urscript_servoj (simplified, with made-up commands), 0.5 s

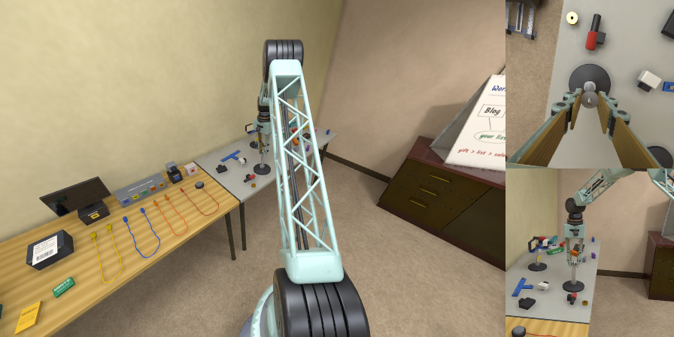R joints 41 53 74 0 53 44, 744 -624 166, 0 0 -100, 100 8 0, 32. Torso joints 149. Camera 43 150 812, 57 -55 -61, -69 -72 0
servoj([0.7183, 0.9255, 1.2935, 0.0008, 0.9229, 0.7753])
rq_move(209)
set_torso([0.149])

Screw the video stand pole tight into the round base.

servoj([0.7184, 0.9236, 1.2983, 0.0013, 0.9190, 1.5998])
rq_move(254)
